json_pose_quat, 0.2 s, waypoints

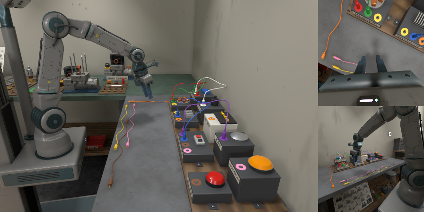R 516 142 116, 27 9 -96, 39 -92 2, 28. Camera 366 -942 495, 17 91 -37, 98 -19 0
{"arm": {"position": [0.516, 0.142, 0.116], "rotation": [0.020, -0.970, -0.196, -0.142], "gripper": 0.028}}

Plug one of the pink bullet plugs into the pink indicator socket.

{"arm": {"position": [0.471, 0.059, 0.104], "rotation": [-0.020, -0.930, -0.365, 0.036]}}
